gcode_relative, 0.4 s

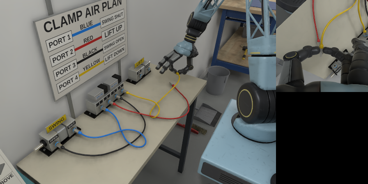R 492 -297 85, 14 36 -92, 65 67 36, 6, tips 0 -17 158, 30 100 174, 0 12 161, -30 100 174. Camera 90 716 726, 44 -68 -58, -84 -54 0

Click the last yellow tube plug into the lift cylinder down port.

G91 G1 X69.3 Y-15.0 Z-16.4 A4.5 B-10.6 C30.3 S0.0
M100 (thumb) 0.0 1.7 -0.9
M100 (index) 0.0 -4.2 2.1
M100 (middle) 0.0 -2.5 -1.5
M100 (ring) 0.0 -4.5 2.3
